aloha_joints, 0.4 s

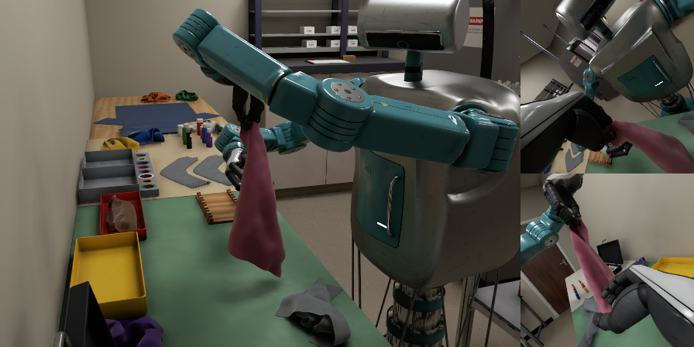R joints 39 54 -36 114 120 -55 17, 382 -101 200, -55 75 -37, 80 60 0, 28, tips 15 25 124, 21 68 125, 4 68 125. L joints 108 6 -67 53 133 -110 -81, 443 1 368, -6 -16 -99, 83 54 -13, 0, tips 15 -43 122, 21 -53 124, 5 -52 124. Torso joints 301. Base. Camera 704 983 589, -27 -91 -31, -96 28 0
[1.892, 0.100, -1.165, 0.930, 2.318, -1.911, -1.406, 0.00, 0.015, -0.043, 0.122, 0.021, -0.053, 0.124, 0.005, -0.052, 0.124, 0.678, 0.945, -0.624, 1.991, 2.102, -0.952, 0.288, 0.29, 0.015, 0.025, 0.124, 0.021, 0.068, 0.125, 0.004, 0.068, 0.125, 0.301, 0.000, 0.000, 0.000]

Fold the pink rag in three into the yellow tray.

[1.892, 0.100, -1.165, 0.931, 2.318, -1.911, -1.406, 0.00, 0.017, -0.056, 0.116, 0.020, -0.044, 0.120, 0.005, -0.049, 0.122, 0.707, 0.945, -0.593, 1.908, 2.154, -1.029, 0.247, 0.29, 0.015, 0.025, 0.124, 0.021, 0.068, 0.125, 0.004, 0.068, 0.125, 0.301, 0.000, 0.000, 0.000]
